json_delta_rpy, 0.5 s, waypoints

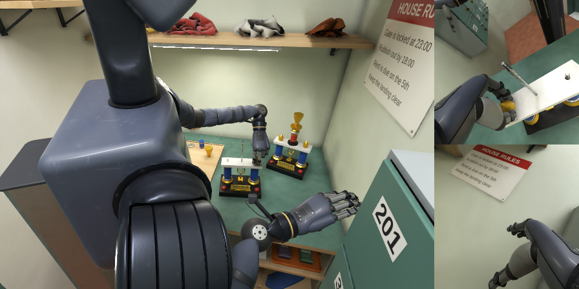R 468 -83 1139, 84 -2 -54, 53 -2 84, 96, tips 15 -12 123, 21 106 124, 4 106 125, -13 107 122, -28 104 102. L 481 379 968, 0 0 -100, 31 95 0, 17, tips 18 -31 124, 24 -62 125, 6 -64 125, -10 -41 57, -22 -41 52. Base. Camera 78 -361 1602, 24 80 -55, 96 -29 -1

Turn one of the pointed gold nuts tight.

{"right": {"position": {"x": 0.8, "y": 0.3, "z": -0.3}, "thumb": {"thumb_x": 0.0, "thumb_y": 0.1, "thumb_z": 0.0}, "index": {"index_x": 0.0, "index_y": -0.1, "index_z": 0.0}, "middle": {"middle_x": 0.0, "middle_y": -0.1, "middle_z": 0.0}, "ring": {"ring_x": 0.0, "ring_y": -0.1, "ring_z": 0.0}, "little": {"little_x": 0.0, "little_y": -0.1, "little_z": 0.0}}, "left": {"position": {"x": 1.4, "y": -1.6, "z": 0.6}, "rotation": {"roll": -0.1, "pitch": 0.0, "yaw": -21.0}, "grip": 0.02, "thumb": {"thumb_x": -5.0, "thumb_y": -8.0, "thumb_z": -2.0}, "index": {"index_x": -1.0, "index_y": 2.0, "index_z": -1.0}, "middle": {"middle_x": 1.0, "middle_y": 2.8, "middle_z": -0.8}, "ring": {"ring_x": 0.0, "ring_y": -0.2, "ring_z": -0.5}, "little": {"little_x": 0.2, "little_y": -0.2, "little_z": -0.7}}, "base": {"forward": 0.0, "left": 0.1, "turn_left": 0.0}}
